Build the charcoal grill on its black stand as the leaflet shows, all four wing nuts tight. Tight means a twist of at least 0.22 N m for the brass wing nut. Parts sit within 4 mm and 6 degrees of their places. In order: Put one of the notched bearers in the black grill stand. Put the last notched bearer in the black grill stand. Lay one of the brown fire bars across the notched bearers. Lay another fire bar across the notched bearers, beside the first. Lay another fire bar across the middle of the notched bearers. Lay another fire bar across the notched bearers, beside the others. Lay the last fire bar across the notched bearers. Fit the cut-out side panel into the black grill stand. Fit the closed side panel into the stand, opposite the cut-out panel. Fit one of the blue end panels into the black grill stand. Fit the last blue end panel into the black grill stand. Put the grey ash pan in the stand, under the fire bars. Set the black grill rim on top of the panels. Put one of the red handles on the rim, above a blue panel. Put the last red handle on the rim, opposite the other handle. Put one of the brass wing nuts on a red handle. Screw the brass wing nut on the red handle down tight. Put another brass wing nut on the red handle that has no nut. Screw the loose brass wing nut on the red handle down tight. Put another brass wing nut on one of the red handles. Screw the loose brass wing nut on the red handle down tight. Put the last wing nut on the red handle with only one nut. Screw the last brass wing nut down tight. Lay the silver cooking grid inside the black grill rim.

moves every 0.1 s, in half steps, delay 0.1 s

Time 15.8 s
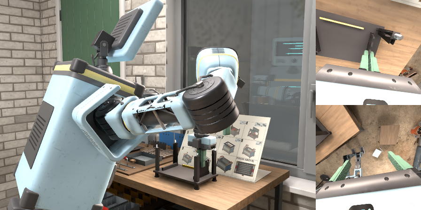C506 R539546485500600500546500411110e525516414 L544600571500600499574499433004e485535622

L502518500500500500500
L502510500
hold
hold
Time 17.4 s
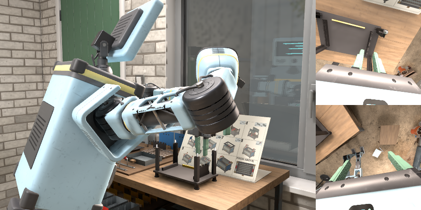C506 R539546485500600500546500411110e525516414 L543584571501600500574499433026e485527622

L462478582500472502500e456484570
L455496596500468500500e444492581
L455498598500466500500e440496577
L455500596500466500500e436498571
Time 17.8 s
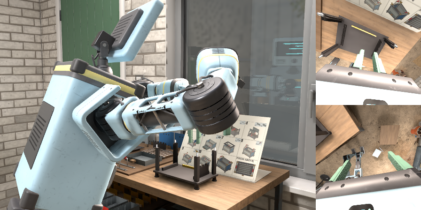C506 R540546485500600500546500411110e525516414 L536577586501600500585499447026e476523636

L455502596500466502500e433500567
L455502596500468502500e435502559
L455502596500468502500e429504557
L457500596500466500500e432504549
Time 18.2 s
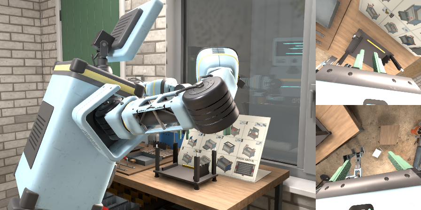C506 R539546485500600500546500411110e525516414 L527577607500600500596500470026e462523650

L459506596500466500500e432506543
L461514598500468500500e432508539
L465516598500468500500
L467518598500466500500
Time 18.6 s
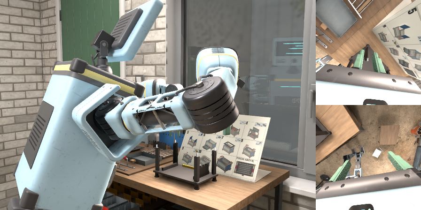C506 R539546485500600500546500411110e525516414 L518578628501600500600499495026e446524660

L469520599500466500500
L469524599500468500500
L471524599500468500500e457508514
L475522601502468500500e463506510
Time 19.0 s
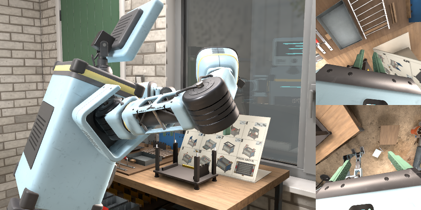C506 R539546485500600500546500411110e525516414 L511583650501600499598500520026e434528665

L477522601502468500500e474508507
L477524601500468500500e482510505
L479524601500468500500e488510503
L479524601502468500500e496512502
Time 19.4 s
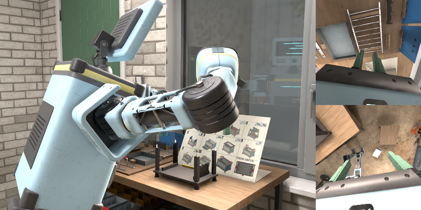C506 R539546485500600500546500411110e525516414 L505588672500600500590500543026e428529667

L481522601502468500500e508510500
L483522601502468500500
L483522595502470500500
L488514578502476500500
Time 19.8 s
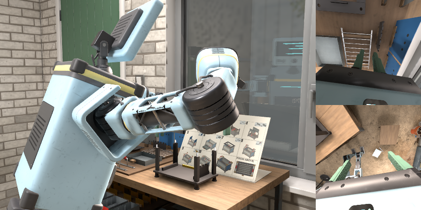C506 R539546485500600500546500411110e525517414 L501593694500600500577500564026e429532667

L491512554500482500500
L497506528
hold
L500500500502500500500
